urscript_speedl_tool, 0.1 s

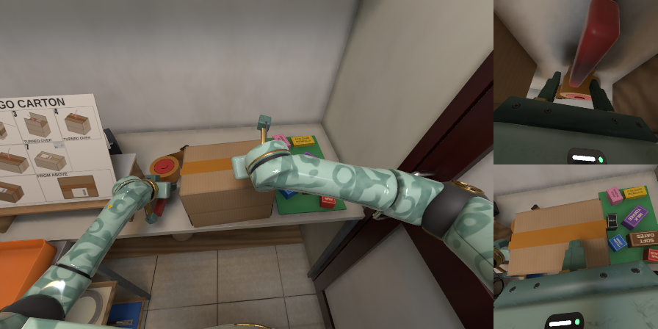R 11 420 379, -15 71 69, 98 -2 22, 0. L -290 627 449, 3 76 65, -100 0 5, 55. Base. Head 5 49. Camera 672, 0 75 66, 100 0 0

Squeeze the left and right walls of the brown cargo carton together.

speedl(in_tool([0.000, 0.000, 0.000, 0.00, 0.00, 0.00]), a=5) # right
rq_move(255) # right
speedl(in_tool([0.008, -0.042, -0.150, 0.00, -0.20, 0.73]), a=5) # left
rq_move(163) # left
set_base([0.000, 0.000, 0.00])
set_head([0.00, 0.00])
